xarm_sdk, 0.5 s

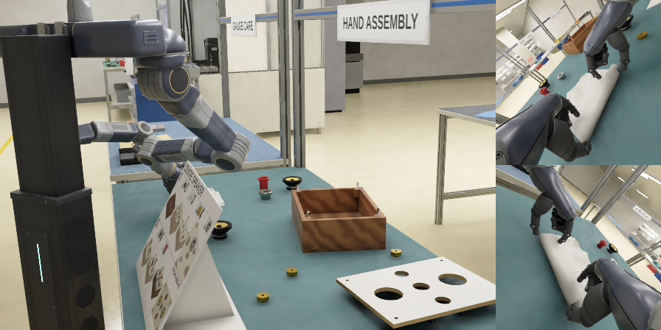R 436 31 852, 12 -2 -99, 98 -15 12, 32, tips 15 14 124, 15 79 125, 7 44 74, -10 40 66, -22 39 60. L 547 142 853, 2 -12 -99, -20 97 -12, 32, tips 15 -14 124, 15 -79 126, 6 -44 74, -10 -40 66, -21 -39 60. Base. Camera -1011 -1096 1412, 83 50 -24, 51 -86 -4
right.set_servo_cartesian([436.5, 31.0, 852.1, 173.0, 0.1, 81.3])
right.set_gripper_position(282)
right.move_thumb(14.7, 14.4, 124.1)
right.move_index(14.5, 78.9, 125.5)
right.move_middle(6.6, 43.5, 74.2)
right.move_ring(-10.2, 40.2, 66.4)
right.move_little(-21.5, 38.9, 59.7)
left.set_servo_cartesian([546.9, 142.1, 853.2, -172.9, -0.2, -168.7])
left.set_gripper_position(284)
left.move_thumb(14.8, -14.3, 124.3)
left.move_index(15.0, -79.3, 125.7)
left.move_middle(6.4, -43.6, 74.4)
left.move_ring(-9.9, -40.2, 66.1)
left.move_little(-21.0, -39.0, 59.5)
base.move(0.0, 0.0, 0.0)

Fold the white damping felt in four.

right.set_servo_cartesian([436.5, 30.2, 835.1, 173.0, -0.1, 81.4])
right.set_gripper_position(283)
right.move_thumb(14.8, 14.2, 124.1)
right.move_index(14.6, 79.0, 125.5)
right.move_middle(6.5, 43.7, 73.9)
right.move_ring(-10.4, 40.2, 66.1)
right.move_little(-21.0, 39.0, 59.1)
left.set_servo_cartesian([545.9, 142.3, 836.5, -172.7, 0.0, -168.8])
left.set_gripper_position(287)
left.move_thumb(15.0, -14.0, 124.3)
left.move_index(15.1, -79.4, 125.7)
left.move_middle(6.3, -43.6, 74.5)
left.move_ring(-10.0, -41.1, 66.0)
left.move_little(-20.7, -38.9, 59.6)
